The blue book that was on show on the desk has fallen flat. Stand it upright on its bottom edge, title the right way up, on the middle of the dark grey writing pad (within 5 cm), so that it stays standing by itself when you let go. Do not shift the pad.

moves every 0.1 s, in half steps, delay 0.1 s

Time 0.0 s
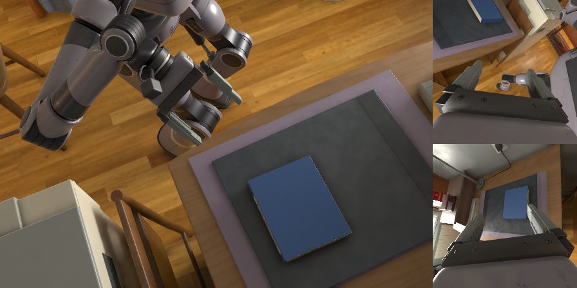C565 R487676340568560458429542444094e398692348 L541699443456557431410469531094e544704538

hold
R507520496498492501500
R518550491497480503500
R527570486497472503500
R531578483495470504500
R533580484493468506500
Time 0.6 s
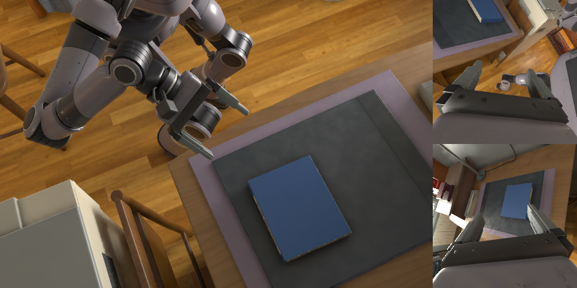C565 R492690337573561470439538430094e395702354 L541699443456557431410469531094e544704538

R533580484493468506500e485510515
R535576484493468506500e491500505
R537574483491466507500
R541572484490466507500
R543570484490466507500
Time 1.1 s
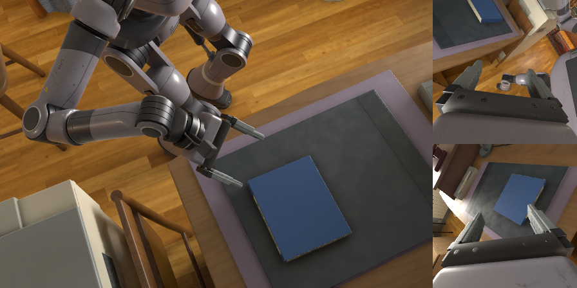C565 R503711333576565489462529412094e395701354 L541699443456557431410469531094e544704538

R545566483490468507500
R548562484490468509500
R544552487490472509500
R535538486490478509500e544466471
R532530487490480509500e548506484
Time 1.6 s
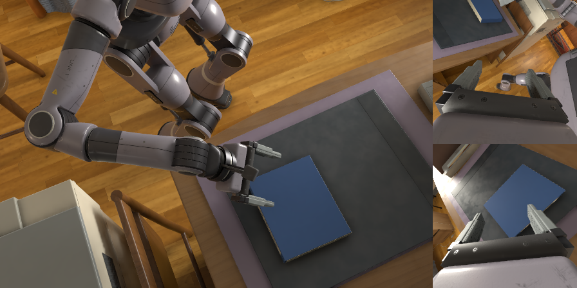C565 R514727328571571502485518403094e405690345 L541699443457557431410469531094e544704538

R536528488490480509500e557544496
R544532487489478513500e578560503
R553530487486476518500e594550502
R556520486485478521500
R552510485484482523500
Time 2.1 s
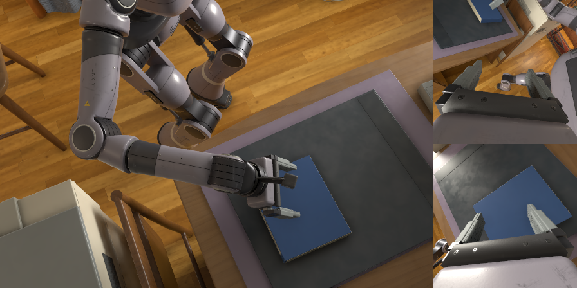C565 R526735323558581508504506400094e427702344 L541699443457557431410469531094e544704538

R544498487486486525500
R535490490490492524500
R517492495493498512500
R504496499497500503500
hold
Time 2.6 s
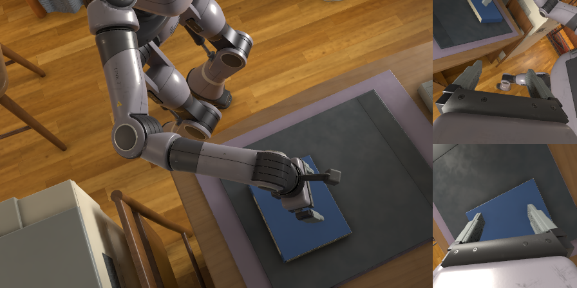C565 R532734321544590505510500401094e443700345 L541699443456557431410469531094e544704538

hold
R493518498500496506500
R488536495499490511500
R491540496498490509500
R494534500498494507500
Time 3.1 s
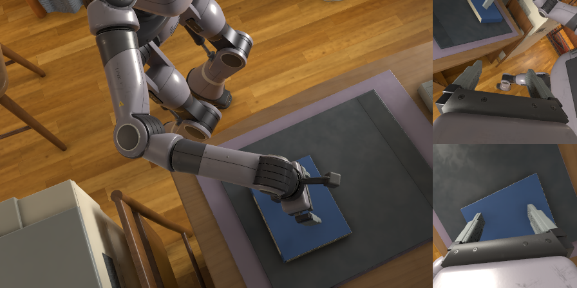C565 R531740321539592506516500401094e444701345 L541699443456557431410469531094e544704538

R496528499
R499524502501502502500
R495526512501514504500
R490526524500526508500
R486526533501534510500
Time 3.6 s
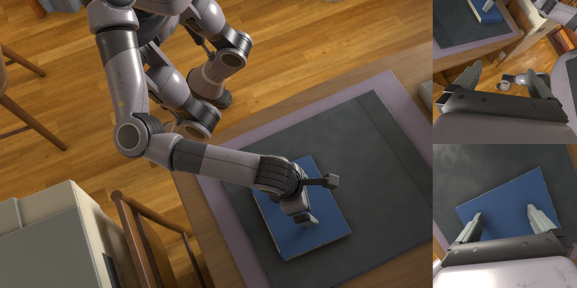C565 R530742322538593503510499401093e444701346 L541699444456557430410469531094e544704538

R486526537501538512500
R486526537501538512500
R484526538503538512500
R484526538503538512500
R482526540505538511500
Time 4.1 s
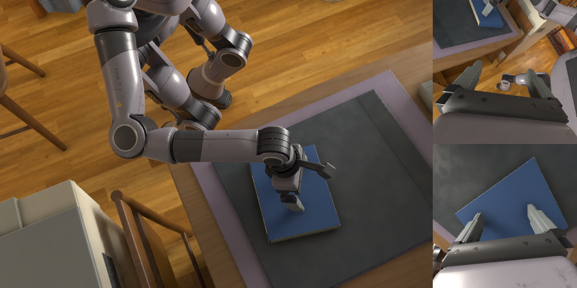C565 R527742331529595492474499403093e441703346 L541699444456557430410469531094e544704538

R482526540505540511500
R482524540505540511500e508522514
R482524538507538510500
R482524538507538510500
R480524541509540510500
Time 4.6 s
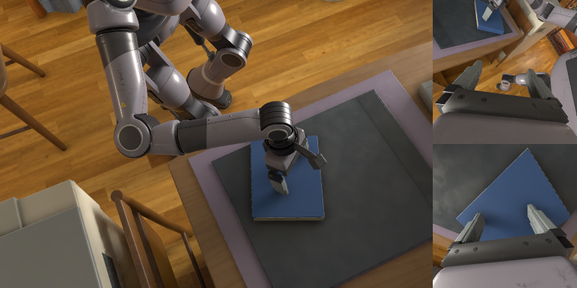C565 R523743340519597486443499418093e443707348 L541699444456557430410469531094e544704538

R480524541508540508500
R480524541508540508500
R480524541510540507500
R479524543510538507500e502510506
R480524545510538506500e497496497
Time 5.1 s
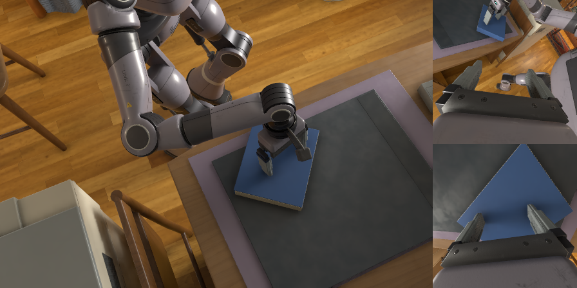C565 R519743350509599487418500443094e445709350 L541699444456557430410469531094e544704538

R480524545510538506500e495494495
R480524545512538505500e495498497
R478522548509538504500e493500498
R479522550506538500500e491498496
R479522550503538497500e489500497
